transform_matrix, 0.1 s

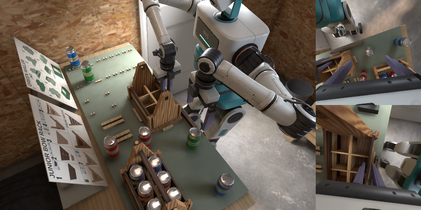R 339 28 110, 0 0 -100, -98 -19 -1, 24. L 320 314 276, 0 0 -100, 0 100 0, 128. Base. Camera 631 749 967, -20 -59 -78, -95 32 0
right matrix: 0.186 -0.983 0.005 0.339 -0.983 -0.186 0.004 0.028 -0.003 -0.005 -1.000 0.110; gripper: 0.024
left matrix: -1.000 -0.002 0.001 0.320 -0.002 1.000 -0.001 0.314 -0.001 -0.001 -1.000 0.276; gripper: 0.128
base: 0.000 0.000 0.000

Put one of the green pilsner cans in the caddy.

right matrix: 0.185 -0.983 0.004 0.339 -0.983 -0.185 0.005 0.027 -0.004 -0.005 -1.000 0.128
left matrix: -0.999 0.041 0.001 0.318 0.041 0.999 -0.001 0.315 -0.001 -0.001 -1.000 0.264; gripper: 0.088
